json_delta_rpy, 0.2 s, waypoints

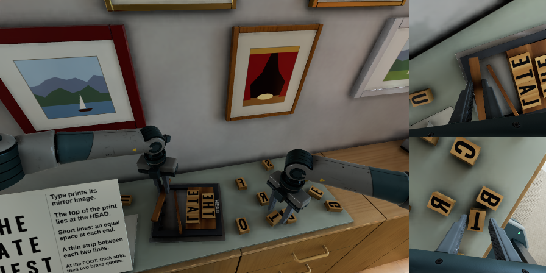R 480 -360 59, 0 0 -100, -94 -33 0, 48. L 650 42 90, 4 -1 -100, -34 -94 0, 19. Base. Camera 165 -20 718, 77 -16 -62, -20 -98 0

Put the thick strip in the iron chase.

{"right": {"position": {"x": 0.3, "y": 0.4, "z": 0.1}}, "left": {"position": {"x": -13.2, "y": -19.5, "z": -12.7}, "rotation": {"roll": 0.0, "pitch": 0.0, "yaw": 9.0}, "grip": 0.08}}
